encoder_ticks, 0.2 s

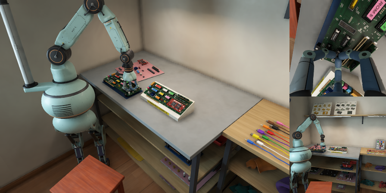R joints 93 39 121 21 21 -58, -51 -416 33, 0 0 -100, 58 -81 0, 7, tips 0 -13 133, 8 6 132, -8 6 132. Torso joints 281. Base. Camera -1304 -469 805, 83 -2 -55, -7 -100 -6
3105,2491,3430,2287,2290,1384,7,0,-13,133,8,6,132,-8,6,132,281,0,0,2048

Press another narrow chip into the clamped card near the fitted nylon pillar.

3105,2494,3429,2289,2288,1382,3,0,-11,132,8,4,131,-7,4,131,281,0,0,2048
